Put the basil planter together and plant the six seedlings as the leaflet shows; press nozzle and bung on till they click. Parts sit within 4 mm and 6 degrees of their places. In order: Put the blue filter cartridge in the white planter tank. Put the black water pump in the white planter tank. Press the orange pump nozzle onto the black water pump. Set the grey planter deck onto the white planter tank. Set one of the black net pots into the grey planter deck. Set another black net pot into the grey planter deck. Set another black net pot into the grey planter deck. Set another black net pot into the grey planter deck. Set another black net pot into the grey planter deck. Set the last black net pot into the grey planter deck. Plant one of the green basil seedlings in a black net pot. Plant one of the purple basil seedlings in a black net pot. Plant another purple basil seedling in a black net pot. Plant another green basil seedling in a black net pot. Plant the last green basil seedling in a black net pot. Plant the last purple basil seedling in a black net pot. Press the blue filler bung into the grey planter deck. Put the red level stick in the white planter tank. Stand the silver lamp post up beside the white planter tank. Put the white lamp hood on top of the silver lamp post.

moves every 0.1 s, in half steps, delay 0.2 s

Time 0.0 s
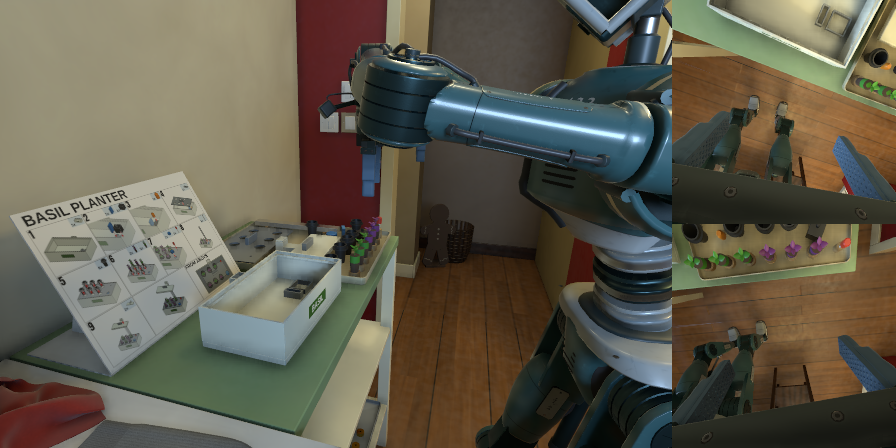C519 R557546520501600500517500598110e622523542 L519549438501600500518500598110e519508365

hold
L504500484
L507500459
L512498430e494496432
L516498410e499482408
L519498398e505482395
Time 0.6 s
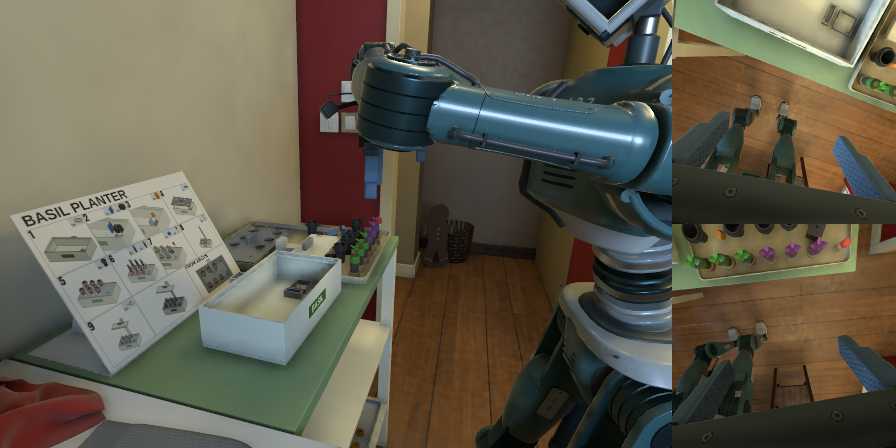C519 R557546521501600500517500599110e622523542 L520549433500600500518500598110e518509361

L521498394
L522498393
L519498394
L519498394
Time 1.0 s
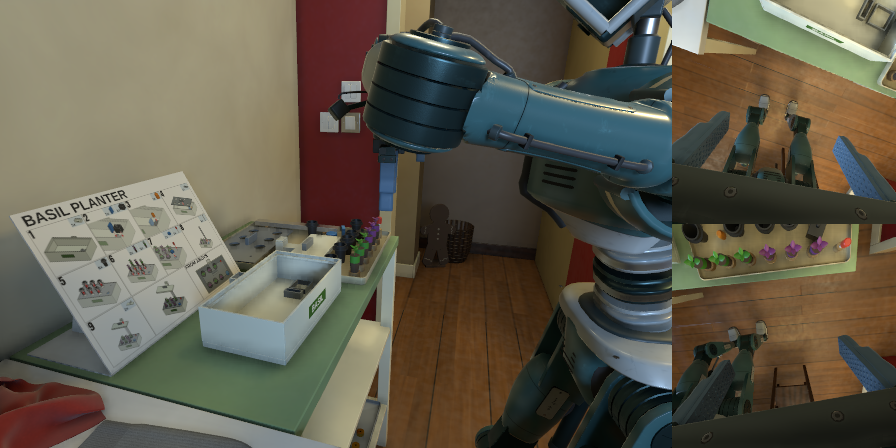C519 R557546520501600500517500598110e622523542 L524548411500600501518499598110e519507340

L520498392
L522498393499500497500
L522498393
L522500393
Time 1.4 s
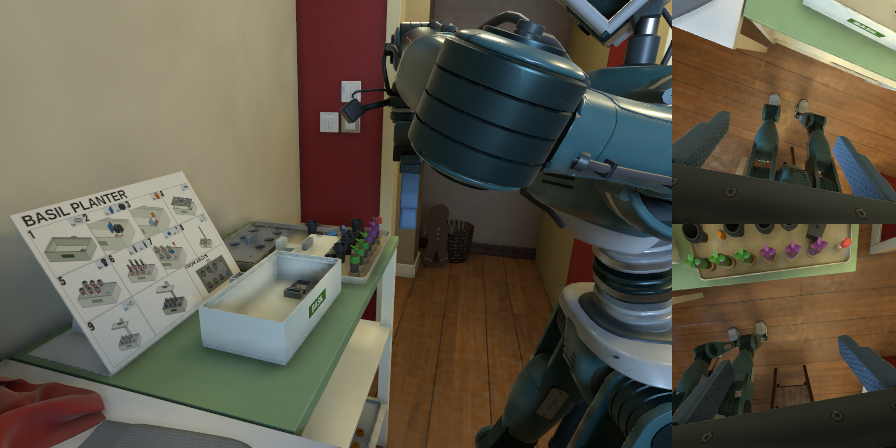C519 R557546520501600500517500599110e622523542 L528548389500600501518499598110e526509318

L522500393
L522500393e593516408
L523500395e602514417
L523502395
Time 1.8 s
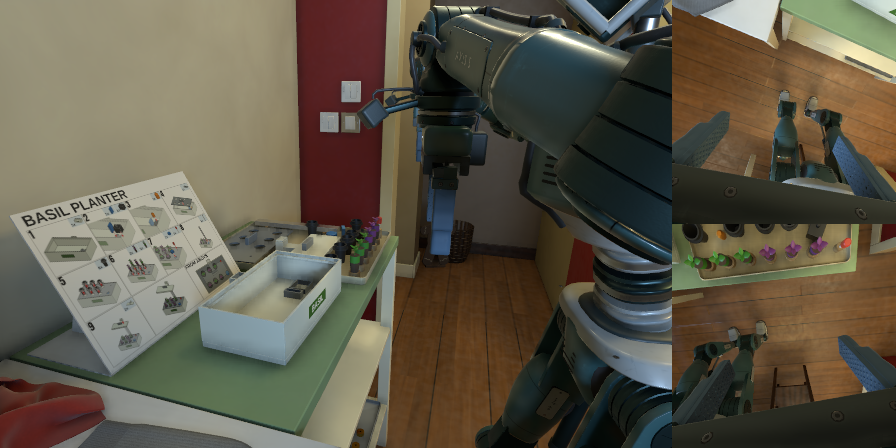C519 R557546520501600500517500598110e622522542 L534548363500600501518499598110e546514292

L526502394
L523502409500500500500
L519502431
L512502459
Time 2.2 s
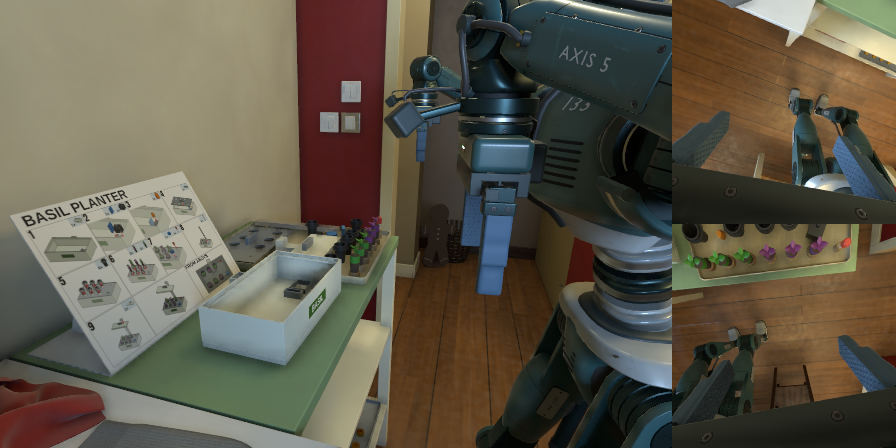C519 R557546520501600500517500599110e622522542 L539548344500600501518499598110e565517281

L504502484
hold
L498500499
hold
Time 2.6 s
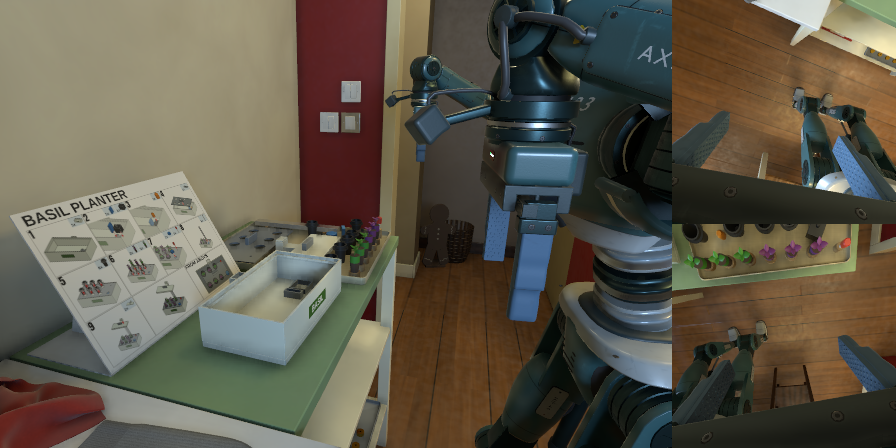C519 R557546520501600500517500598110e622522542 L541549337500600501518499598110e578519276

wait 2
B501500501
B505497510
B511492524
B519487540
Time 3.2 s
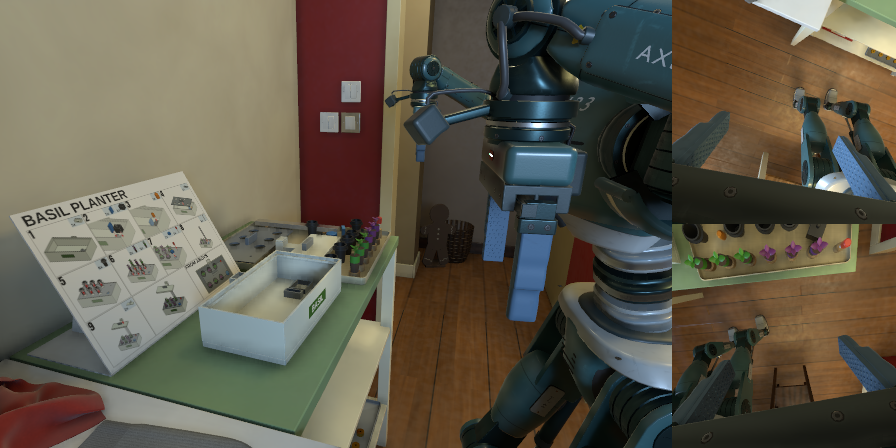C519 R556546520500600500516500599110e620522543 L541549336500600500517500599110e578519277

B526484553
B531482564
B534480570
B535479571
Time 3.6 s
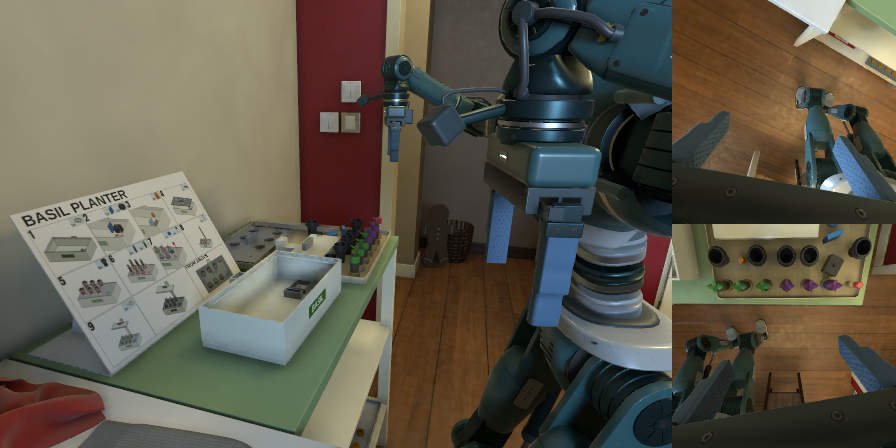C519 R535546519501600500504500600110e601522548 L543549334500600500505500600110e585519279

B533480567
B530482561
B524485551
B517490536
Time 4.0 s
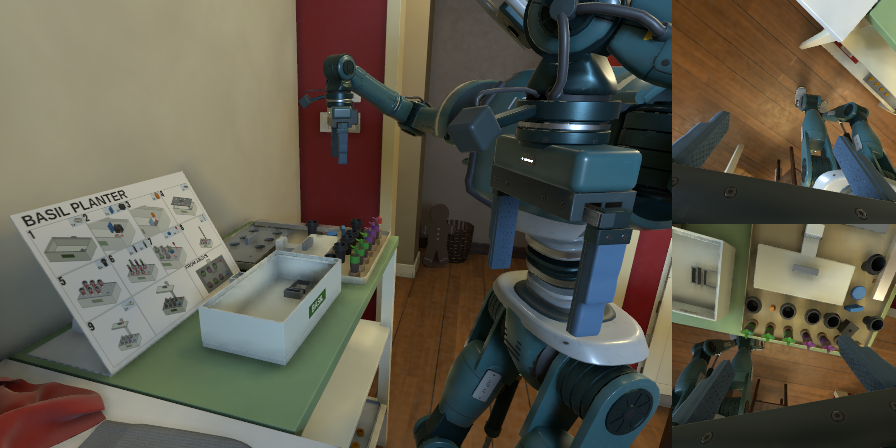C519 R500547510501600500484500599110e559522552 L546549331500600500484500599110e599519286

B510494520
hold
hold
hold
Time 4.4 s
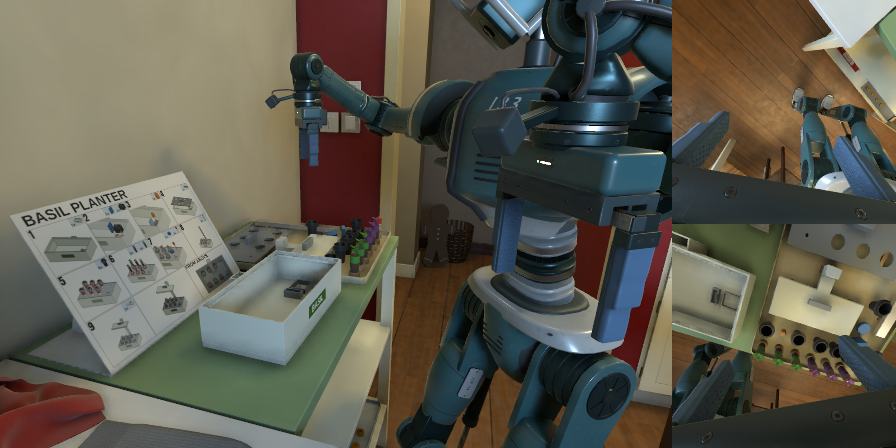C519 R485546504501600500474500597110e535523550 L547549330500600501475500597110e606519290

hold
hold
R506516519500502500460e551440514
R518532540500502500460
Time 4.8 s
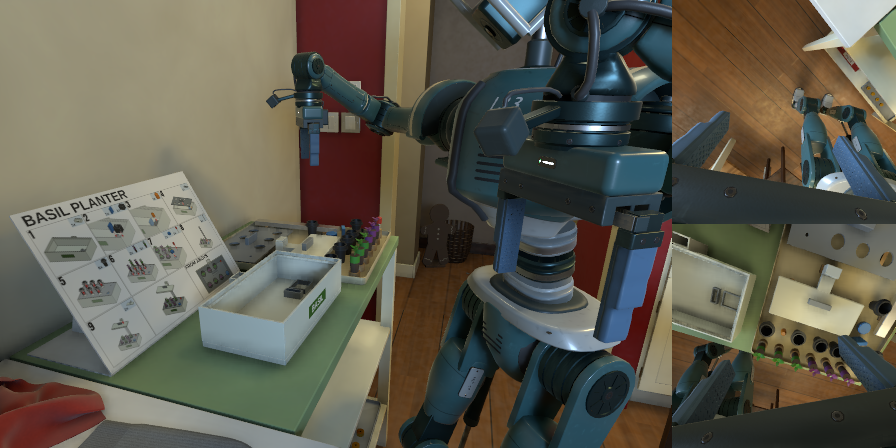C519 R486546504501600500475500597110e535522551 L547549330500600501475500597110e606519291

R529546563502506501460
R532556574502508501460
R533562581499508502460
R535562582499506502500
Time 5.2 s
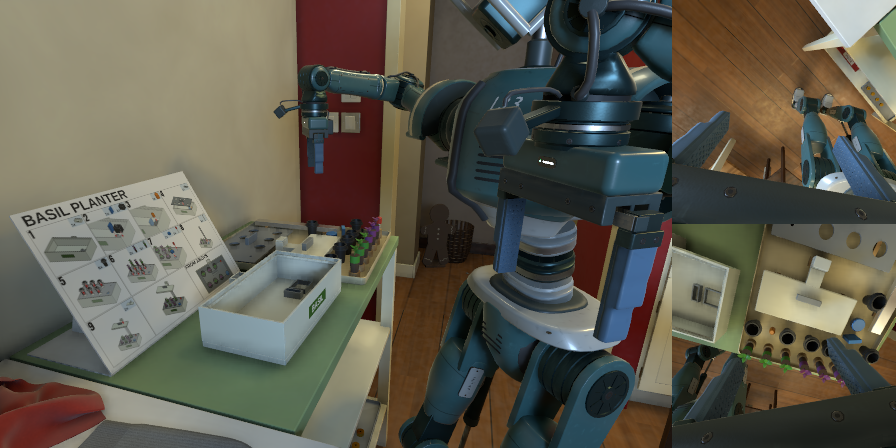C519 R490554513501600501478499597084e550505552 L548549330500600501475500597110e606519291

R535562582500508500500
R536562580502508501500
R534566580502508501500
R534566580503508499500
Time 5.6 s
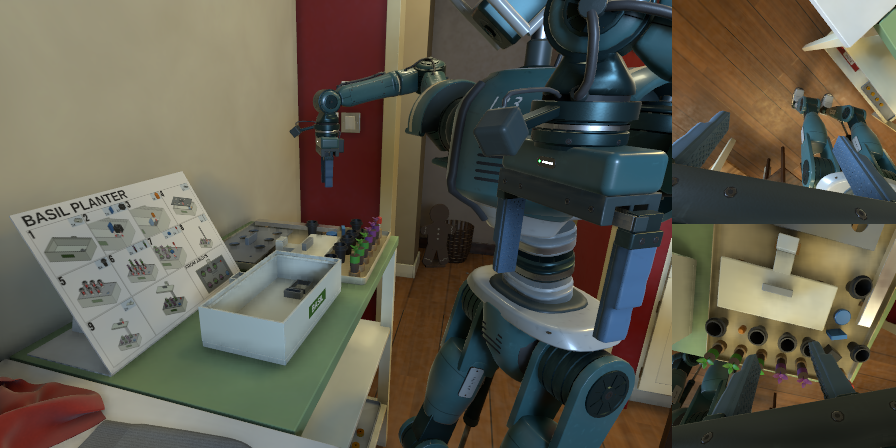C519 R497568531500600500483501599049e566495550 L548549330500600501475499597110e606519291

R533570577501508498500
R532572574500506500500
R530578566500506500500
R525580557502508501500
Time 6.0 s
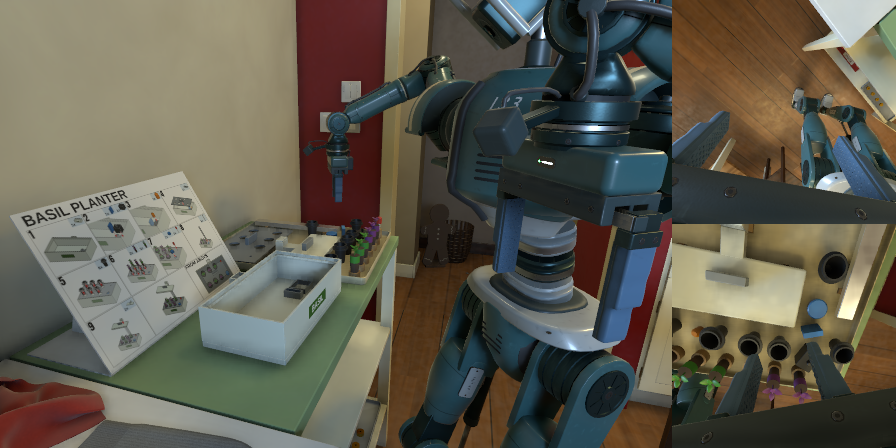C519 R505585549501600500489501599049e571494549 L547549330500600501475499597110e606519291

R516570539502506501500
R510554521500504500500
R503528508
R501510503
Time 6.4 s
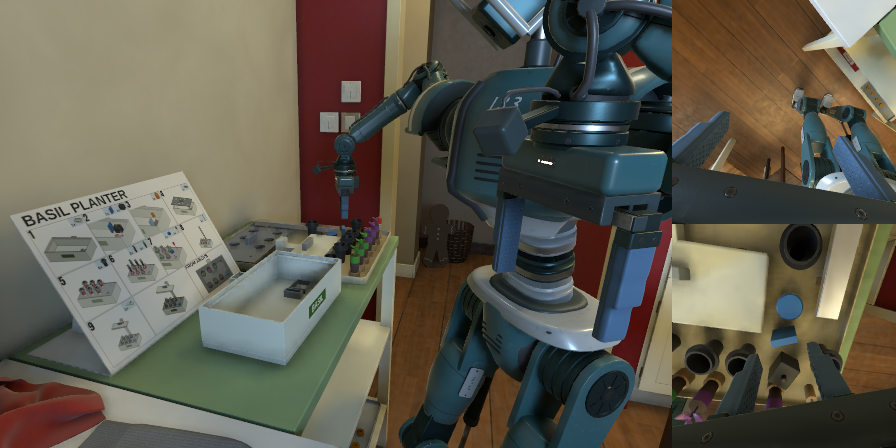C519 R509599558500600500493500600049e568497551 L547549330500600501475500597110e606519291

hold
hold
R500512496
R501524494500502500500
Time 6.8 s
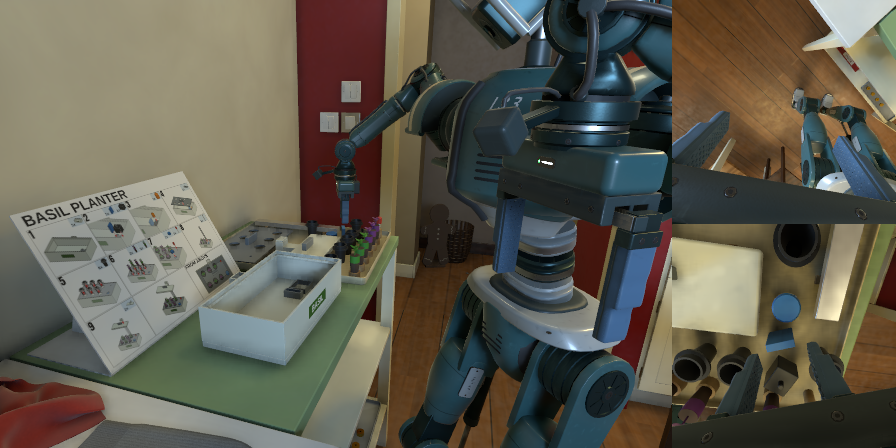C519 R509601558500600500494500600049e567498551 L547549330500600501475500597110e606519291

R500536496
R500538500
R500534500
R500524500
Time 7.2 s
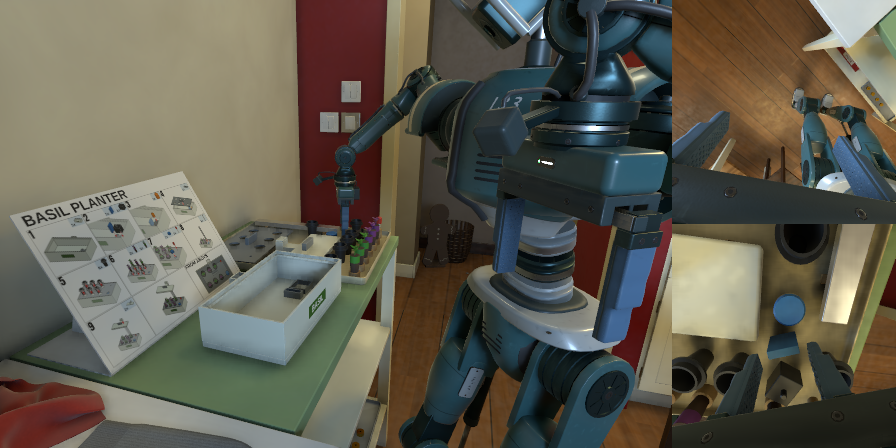C519 R509607557500600500495500600049e564500552 L547549330500600501475500597110e606519291

R500514500
hold
R500500500
R500500500500500500480
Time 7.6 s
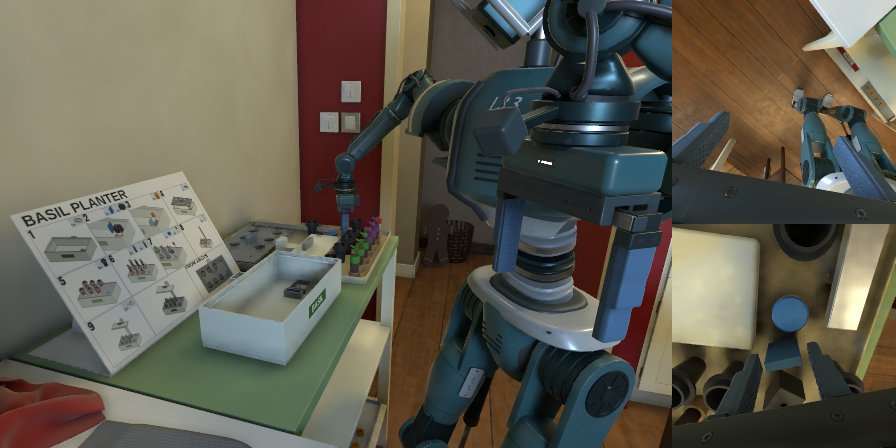C519 R509611557500600500495500600049e561502553 L547549330500600501475500597110e606519291

hold
hold
hold
hold
hold
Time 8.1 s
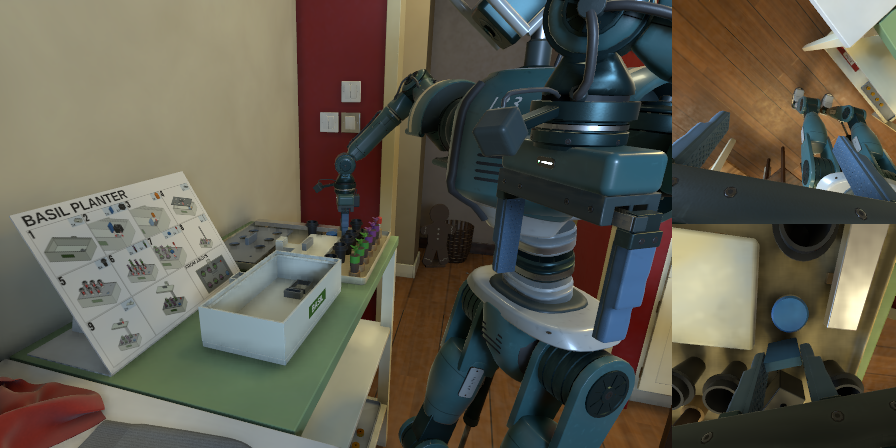C519 R509611557500600500495500600034e561502553 L547549330500600501475500597110e606519291

R500500500500500500495
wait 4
R499472497500494500500
R496442494500488500500
R495418479500480500500
R490410462500474500500
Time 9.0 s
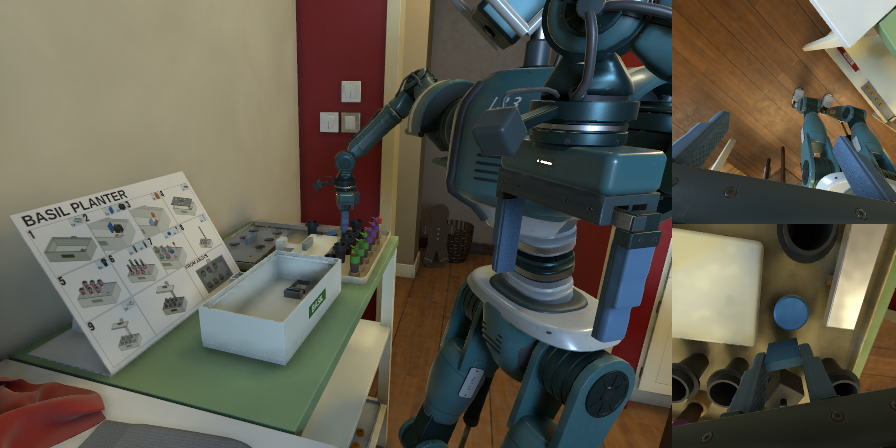C519 R509607557500600500492500600033e562501552 L547549330500600500475500597110e606519291

R483416440500472500500e529480490
R476430423498470499500
R469448409498470499500
R468466402498472499500
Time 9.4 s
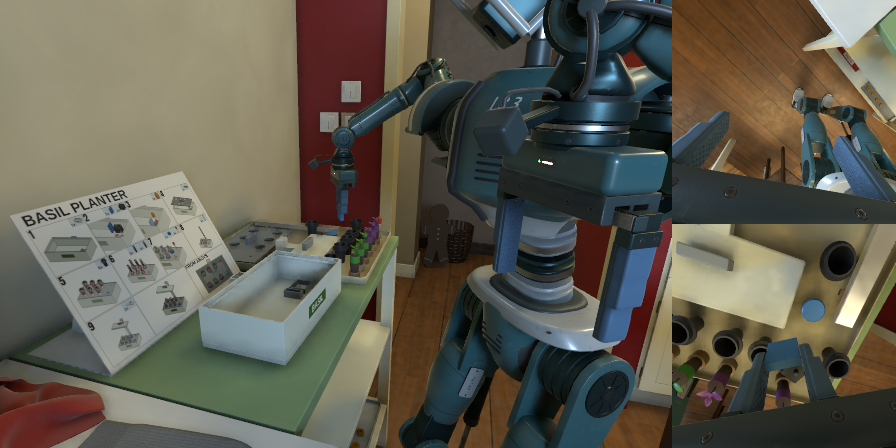C519 R506590547500600500474500596033e570495550 L547549330500600501475500597110e606519291

R467480396500472500500
R466486394500472500500
R467494392498472499500
R468500393498470499500
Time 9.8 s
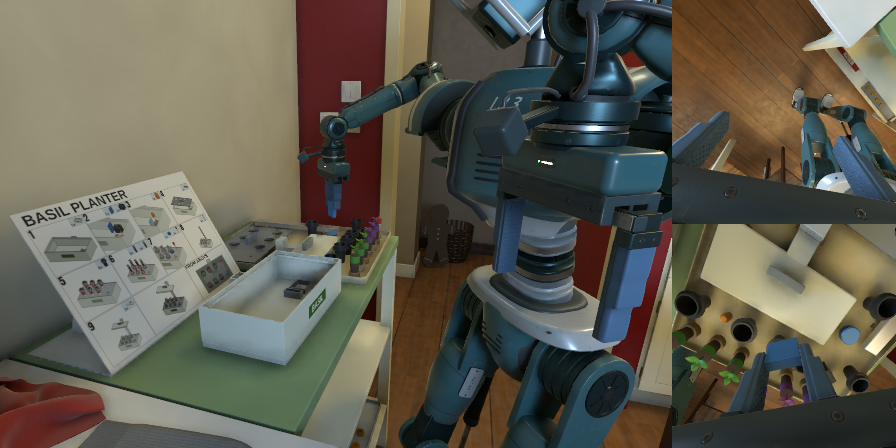C519 R500582526500600500453500588033e565497551 L547549330500600500475500597110e606519291

R467502395499470502500
R467500392499472502500
R467502395498472499500
R467506395498472499500
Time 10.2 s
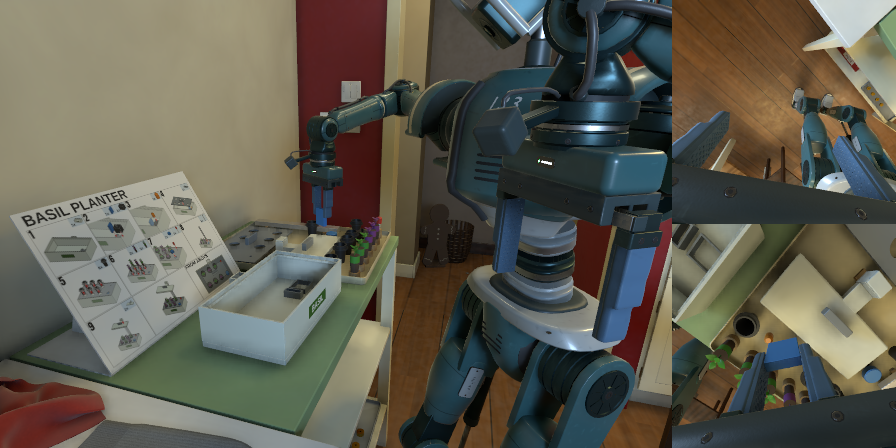C519 R493582504500600500435500576033e550509553 L547549330500600501475500597110e606519291

R467512395500472500500e394600452
R467518395500472500500e399592439
R468526397499470502500
R470540403500470500500
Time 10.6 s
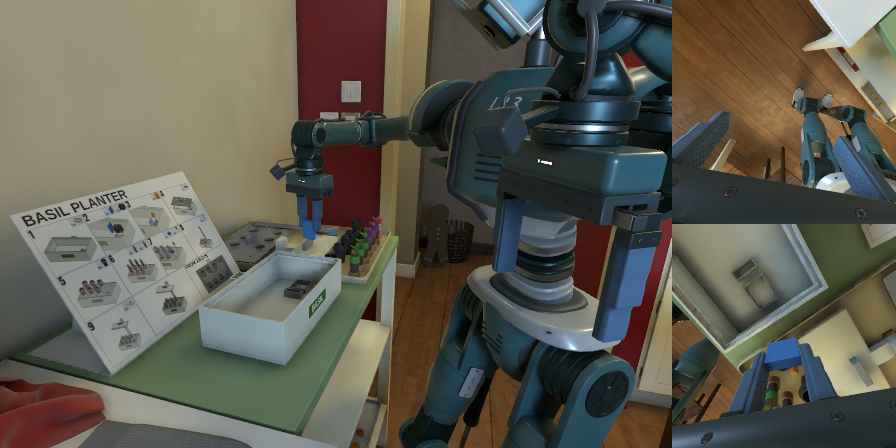C519 R486583481500600500421500561033e528531547 L547549330500600500475500597110e606519291

R475560416500472500500
R479574434499474502500
R488574461497478501500
R496560485499484502500
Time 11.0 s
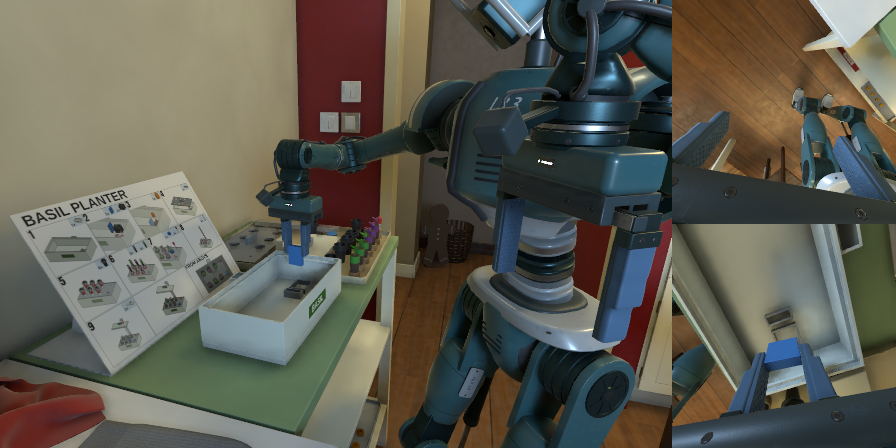C519 R480593462500600500409500542033e511547531 L547549330500600501475500597110e606519291

R501534498
R500512500500498500500
hold
hold
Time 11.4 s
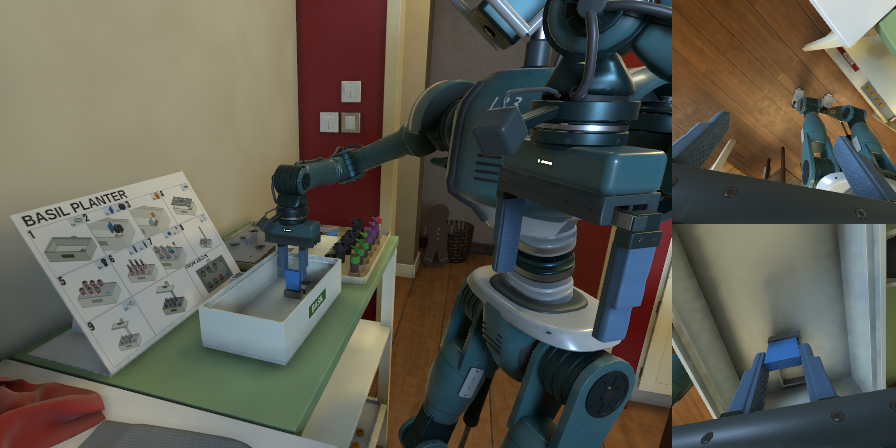C519 R479603458499600500406500534033e510553527 L547549330500600501475500597110e606519291

R500500504
R499502506502498501500
R500510504
R499518502
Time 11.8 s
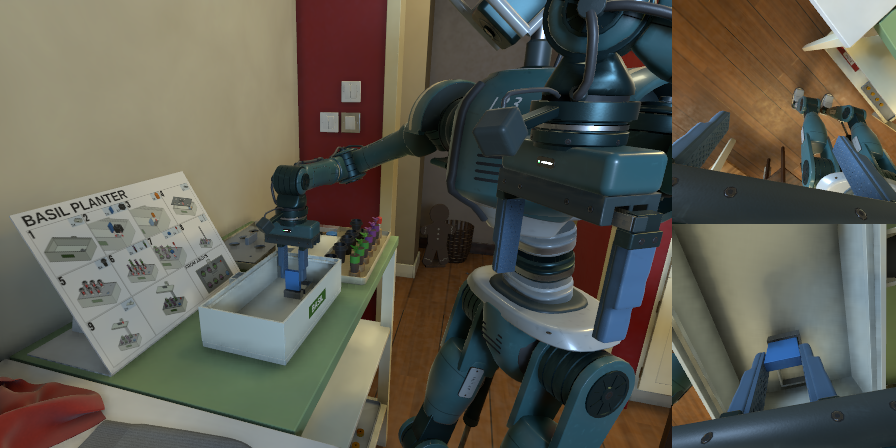C519 R479604459500600500406500533033e510552527 L547549330500600501475500597110e606519291

R500522500
R500522500
R500514500
hold
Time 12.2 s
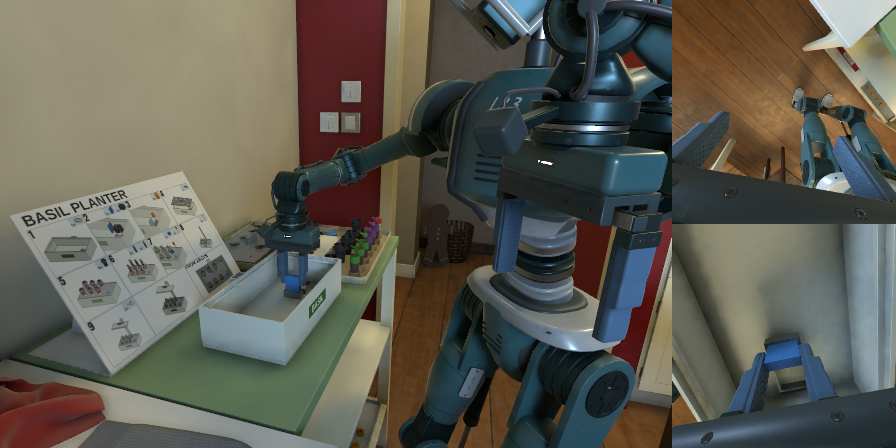C519 R479607459500600501405500533033e511553527 L547549330500600501475500597110e606519291

hold
R500500500500500500511
hold
hold
hold
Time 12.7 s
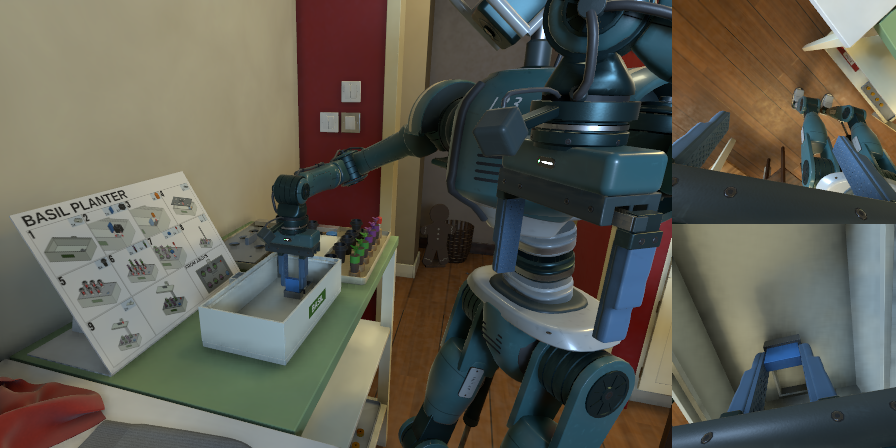C519 R479609459500600501405499533034e511554527 L547549330500600501475500597110e606519291

hold
hold
R500476500
R501450503500498500500
R505430518500490500500
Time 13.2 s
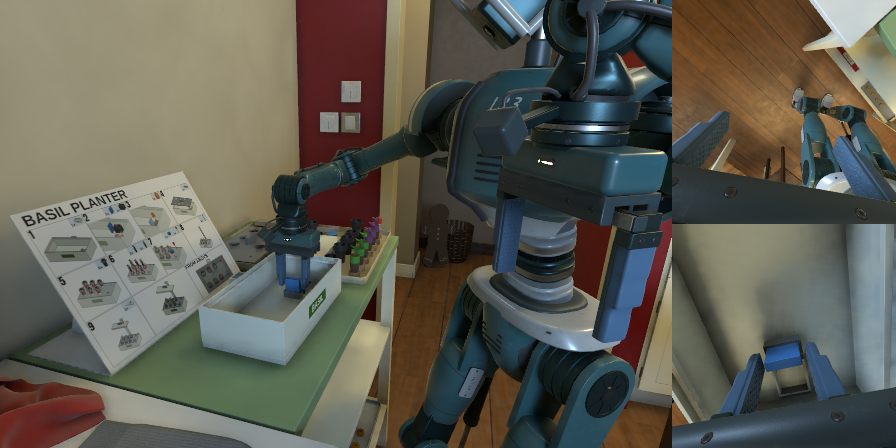C519 R479608459500600501405500533044e511554527 L547549330500600501475500597110e606519291

R510428538500480500500
R518442567500472500500
R524462590500470500500
R525480602500470500500
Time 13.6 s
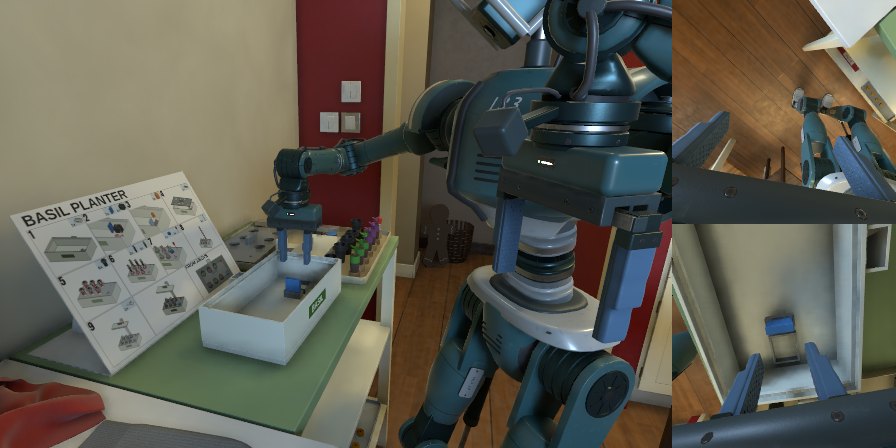C519 R481593467499600500402499520044e514545534 L547549330500600501475499597110e606519291

R525490602500468500500
R528496601500468500500
R530498602500470500500
R534500602501470498500
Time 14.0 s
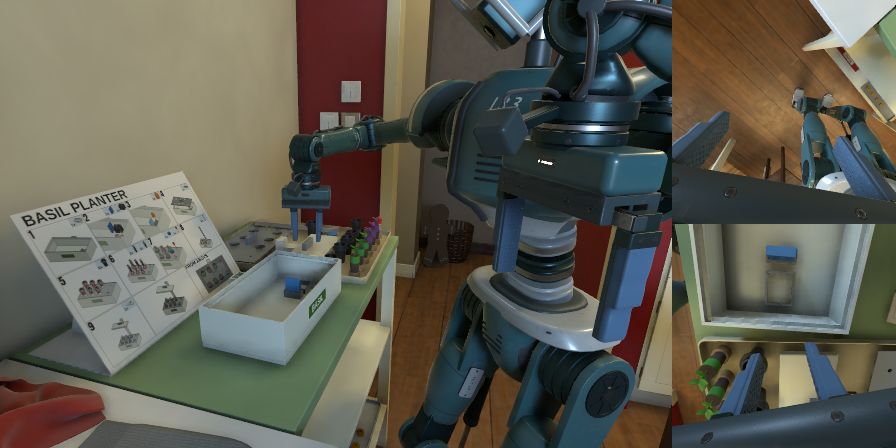C519 R486590486499600500400499500044e527533546 L547549330500600501475499597110e606519291

R537500601503468499500
R542500599502468501500e584412506
R546500596500470500500
R551500595500470500500
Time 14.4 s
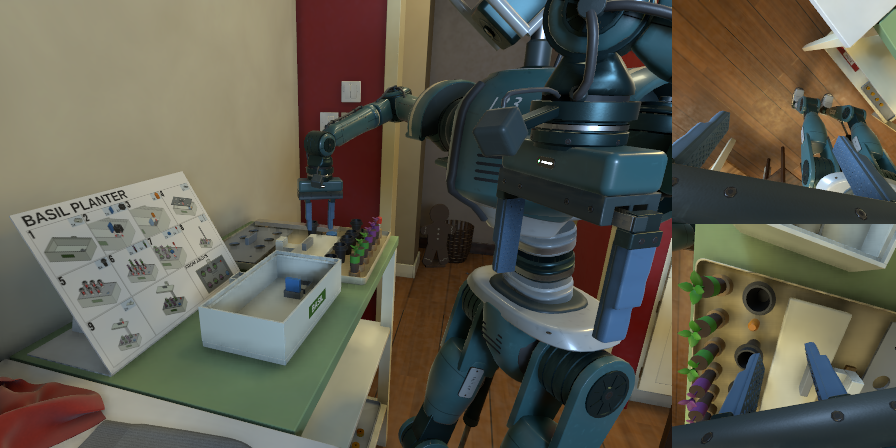C519 R493591508500600500403500478044e546513553 L547549330500600501475500597110e606519291

R554500594503468499500
R556500590503468499500
R560502590500468500500
R562506587500470500500
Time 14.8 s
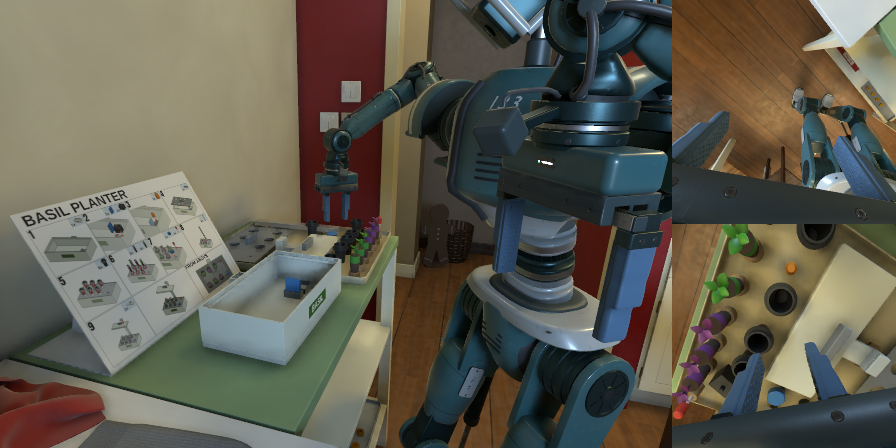C519 R504591528500600500410500457044e562497551 L547549330500600501475500597110e606519291

R562514587501470498500
R558530580501470498500
R552544571500470500500
R534550548500474500500
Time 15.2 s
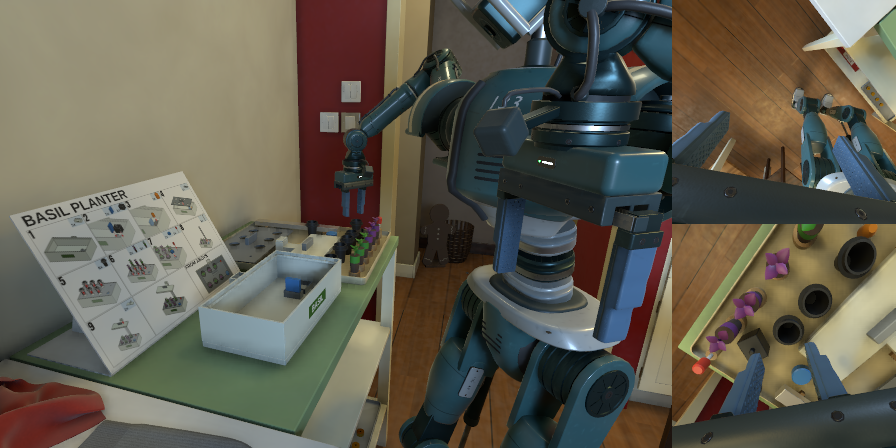C519 R518594548500600499423499436044e575490547 L547549330500600501475499597110e606519291

R517546524501482498500
R505530507503490499500
hold
hold
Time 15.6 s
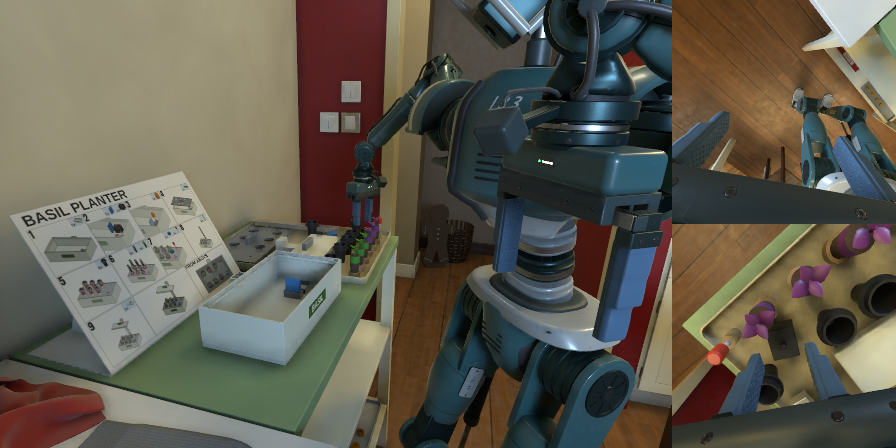C519 R523603555500600499433499426044e575493548 L547549330500600501475500597110e606519291

hold
R501512498498500499500
R499524497
R499534497e484524510
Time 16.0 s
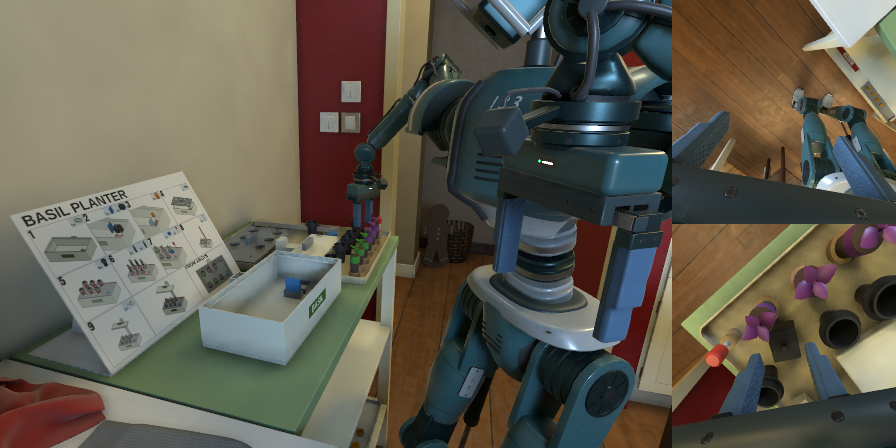C519 R523604555500600499433499426044e573493549 L547549330500600501475500597110e606519291

R500538500
R500534500
R500526500
R500514500
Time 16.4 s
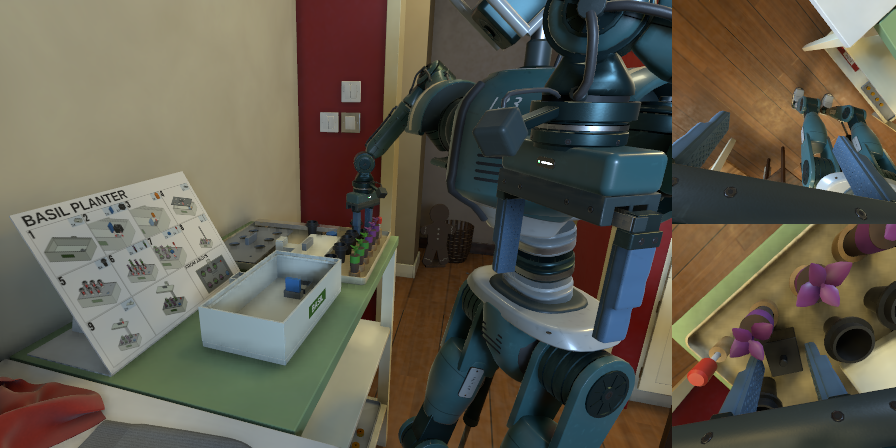C519 R523612554500600499433499426044e570498551 L547549330500600501475500597110e606519291

hold
hold
R502500501500500500484
hold
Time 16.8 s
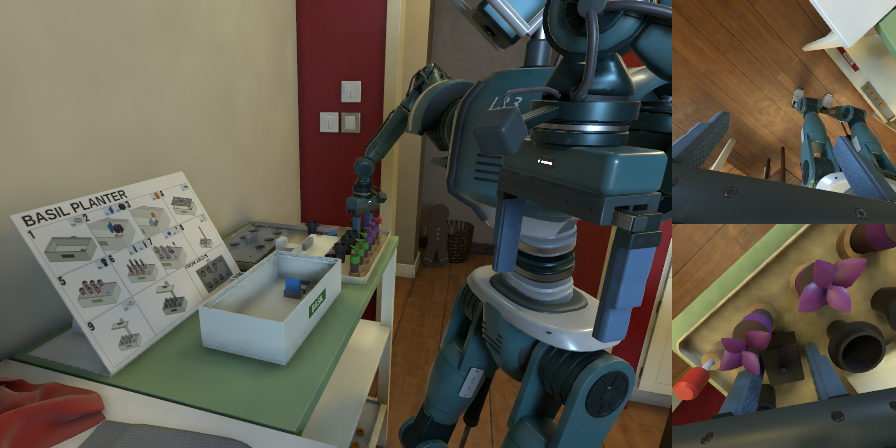C519 R523614554500600499433499426044e569499551 L547549330500600501475500597110e606519291

R500500500
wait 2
R500500500500500500493
R500500500500500500504
hold
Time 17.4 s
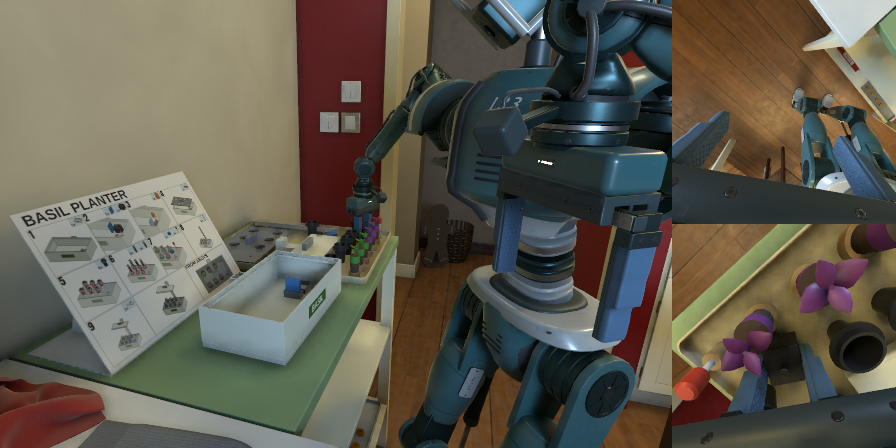C519 R523614554500600499433499426033e569499551 L547549330500600501475500597110e606519291

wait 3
R500472500
R500446500
R500428500
R500424500
R498422499
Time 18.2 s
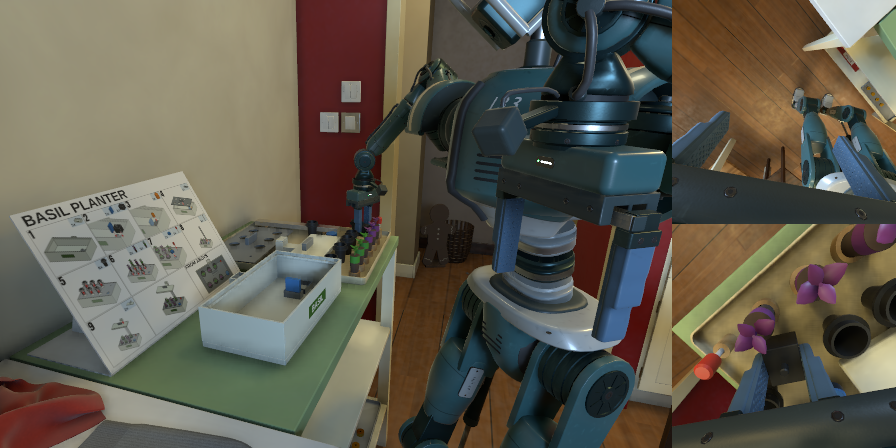C519 R523606554500600499433499426033e572496550 L547549330500600501475500597110e606519291

R497422492500504500500
R487434462500514500500
R476448428500526500500
R466468403500532500500
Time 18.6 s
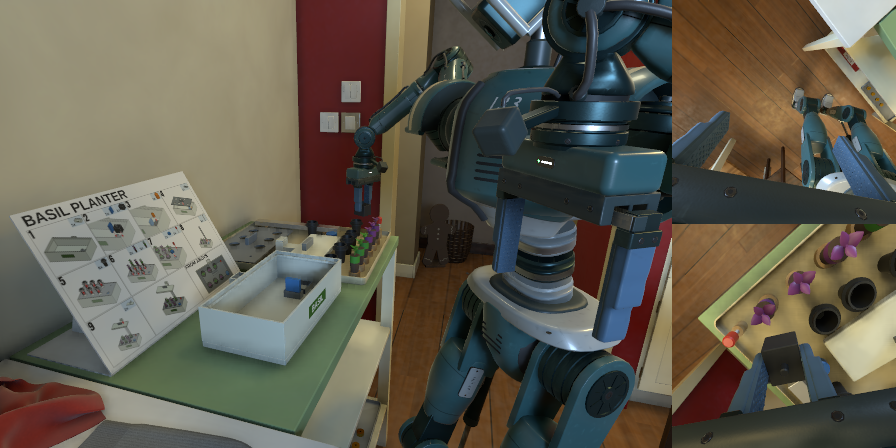C519 R522588551500600499430499429033e581487544 L548549330500600500475500597110e606519291

R464486393500534500500
R463498390498534499500
R463502390497534501500e445522522
R464504388497534501500e437538527
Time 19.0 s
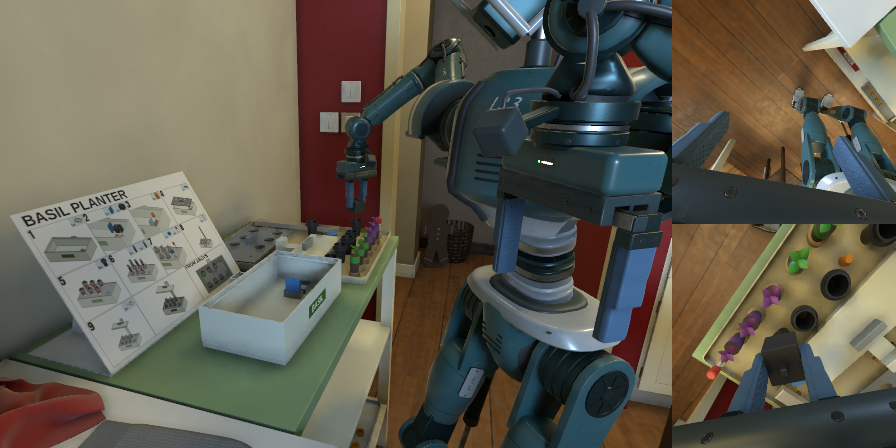C519 R516584533500600500417500445033e577484543 L547549330500600500475500597110e606519291

R463506390499534502500
R463508390500534500500
R462510392498534499500
R462510392497536501500
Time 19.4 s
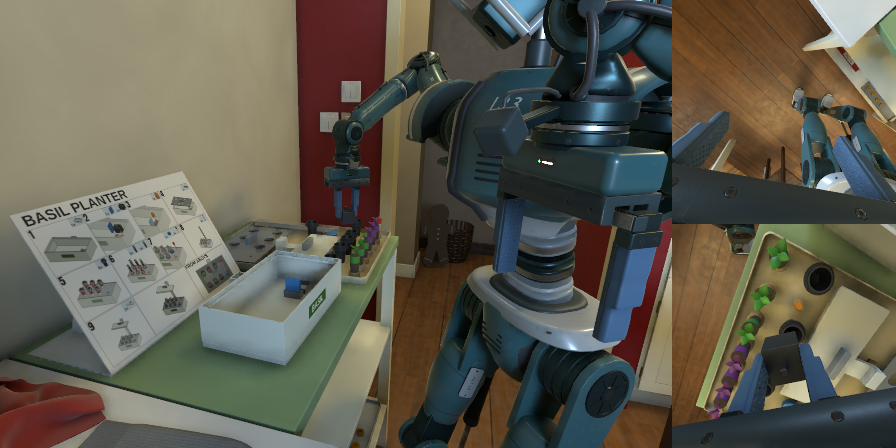C519 R509584509500600500406500467033e563491549 L548549330500600501475500597110e606519291

R460510391499536502500
R459510397500534500500
R458514401498534499500e394666443
R450518404498534499500e401636424
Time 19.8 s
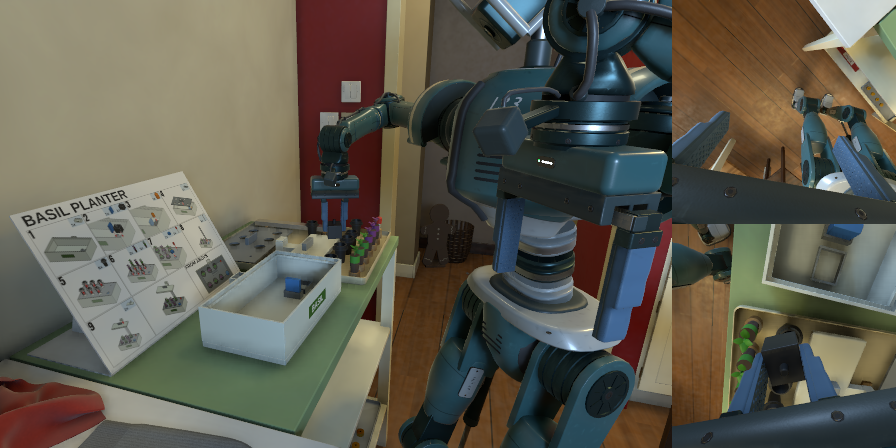C519 R500586486500600500400500491033e540517552 L547549330500600501475500597110e606519291

R442526411500532500500e413606414
R440548450500532500500
R444572492500532500500
R463578511499526502500
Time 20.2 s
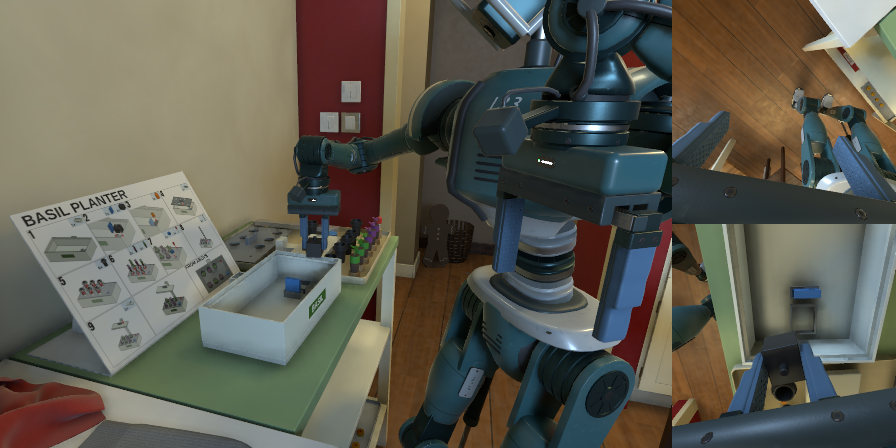C519 R489591467500600500401500515033e519548537 L547549330500600501475500597110e606519291

R484566510499518502500
R496540504
R499514502500502500500
hold
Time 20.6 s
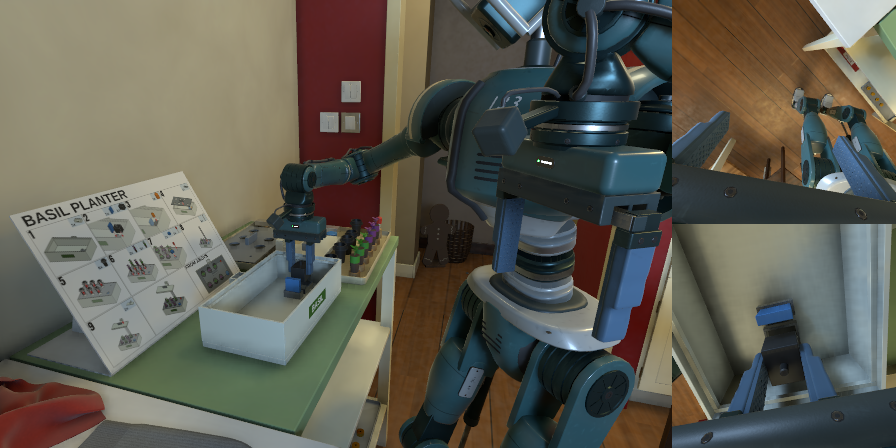C519 R482606468500600500405500532033e519555534 L547549330500600501475500597110e606519291

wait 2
R501506498
R501512498499502502500
R500516500
R500514500
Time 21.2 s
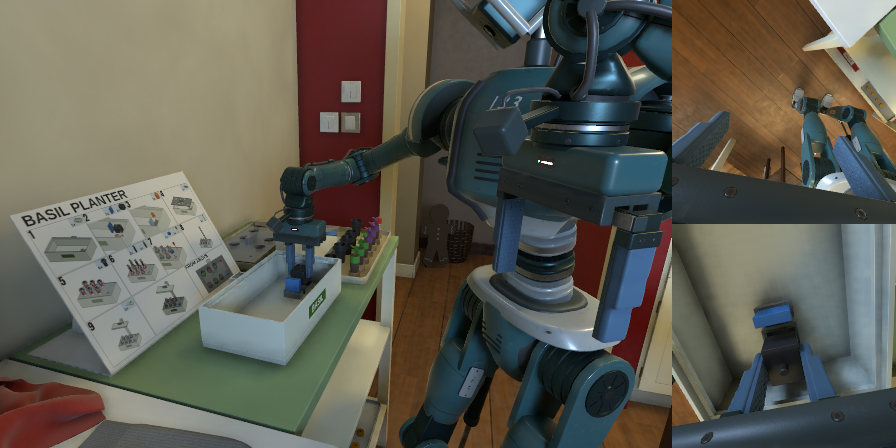C519 R482607468500600500405500532033e519555534 L547549330500600501475500597110e606519291

R500514500
R502514501
hold
R500504500
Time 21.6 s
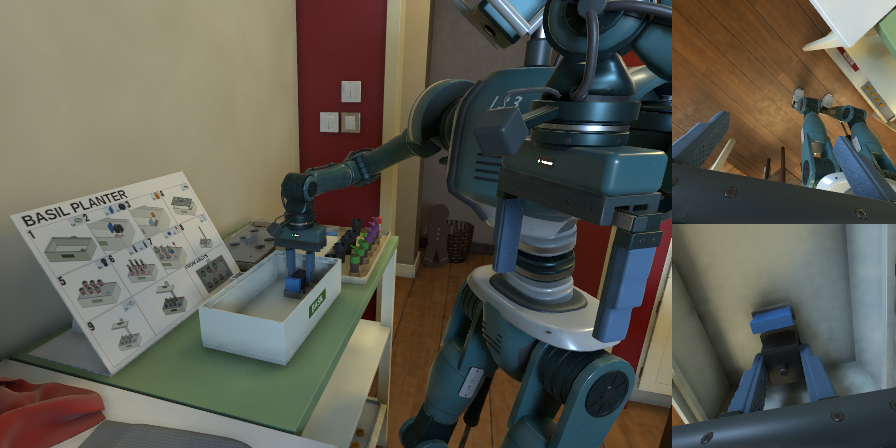C519 R482610468499600500406500533033e520556533 L547549330500600501475500597110e606519291

hold
hold
R500500500500500500511
hold
